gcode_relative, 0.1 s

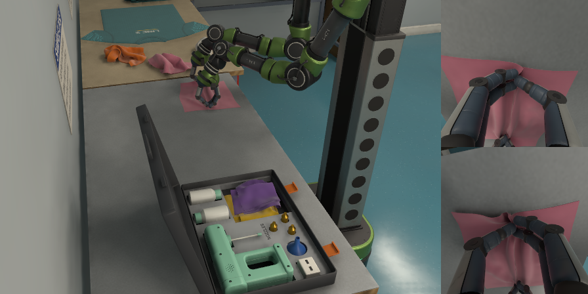R 451 -367 16, -2 0 -100, -100 1 2, 0, tips 0 -6 140, 12 7 143, -12 2 143. L 459 -165 15, -2 0 -100, 100 -1 -2, 0, tips 0 8 140, 12 -3 143, -12 -2 143. Base. Camera 757 1422 884, -18 -81 -56, -98 21 0

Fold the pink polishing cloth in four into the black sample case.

T1 G91 G1 X1.0 Y-0.2 Z2.3
T1 M100 (thumb) 0.0 1.0 -0.5
T2 G91 G1 X1.0 Y-0.2 Z2.2
T2 M100 (thumb) 0.0 -1.2 0.4
